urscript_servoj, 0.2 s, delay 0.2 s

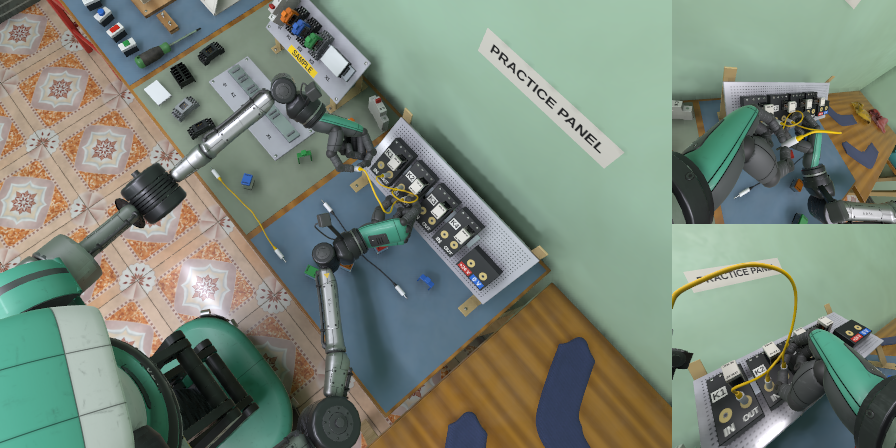R joints 73 14 -83 70 -33 -70 160, 741 -23 144, 92 32 -23, 40 -79 47, 0, tips 18 35 106, 21 55 108, 7 45 65, -10 41 58, -21 41 53. L joints 78 16 -27 47 84 -80 24, 673 68 216, -37 -80 -47, -93 28 24, 1, tips 17 -34 107, 19 -54 108, 7 -45 63, -10 -43 56, -22 -41 51. Torso joints 217. Base. Camera 382 -212 1125, 19 23 -95, 77 -64 0
servoj([1.2739, 0.2470, -1.4490, 1.2206, -0.5761, -1.2181, 2.7952]) # right
rq_move(254) # right
set_thumb([0.018, 0.035, 0.106]) # right
set_index([0.021, 0.055, 0.108]) # right
set_middle([0.007, 0.045, 0.065]) # right
set_ring([-0.010, 0.041, 0.058]) # right
set_little([-0.021, 0.041, 0.053]) # right
servoj([1.3588, 0.2785, -0.4648, 0.8186, 1.4624, -1.3941, 0.4238]) # left
rq_move(253) # left
set_thumb([0.017, -0.034, 0.107]) # left
set_index([0.019, -0.054, 0.108]) # left
set_middle([0.007, -0.045, 0.063]) # left
set_ring([-0.010, -0.043, 0.056]) # left
set_little([-0.022, -0.041, 0.051]) # left
set_torso([0.217])
set_base([0.000, 0.000, 0.0000])

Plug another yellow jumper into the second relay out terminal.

servoj([1.2866, 0.2287, -1.4741, 1.1713, -0.5683, -1.2023, 2.8264]) # right
rq_move(255) # right
set_thumb([0.021, 0.059, 0.090]) # right
set_index([0.024, 0.033, 0.091]) # right
set_middle([0.006, 0.045, 0.064]) # right
set_ring([-0.011, 0.042, 0.057]) # right
set_little([-0.021, 0.042, 0.052]) # right
servoj([1.3652, 0.2733, -0.4658, 0.8008, 1.4622, -1.3934, 0.4151]) # left
rq_move(255) # left
set_thumb([0.017, -0.035, 0.105]) # left
set_index([0.020, -0.048, 0.104]) # left
set_little([-0.021, -0.041, 0.051]) # left
set_base([0.000, 0.000, -0.0004])
